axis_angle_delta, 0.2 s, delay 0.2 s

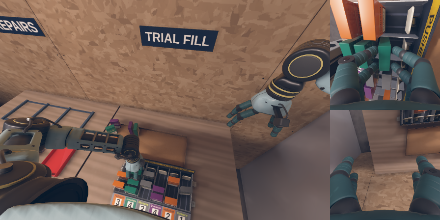R 441 -181 443, 0 0 -100, 0 100 0, 112, tips 19 -66 131, 19 66 131, -19 66 131, -19 -66 131. L 256 215 107, -18 -1 -98, 98 9 -18, 24, tips 19 20 130, 19 -20 131, -19 -20 131, -19 20 131. Base. Head 17 49. Camera 128 23 785, 63 20 -75, 30 -95 0

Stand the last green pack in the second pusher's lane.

right position: 0.0 0.0 0.0
left position: 0.6 0.4 2.6; rotation: -0.14 -0.20 -0.97 3.1; gripper: 2.7; thumb: 0.0 0.1 0.0; index: 0.0 -0.1 0.0; middle: 0.0 -0.1 0.0; ring: 0.0 0.1 0.0
base: 0.0 0.0 0.0
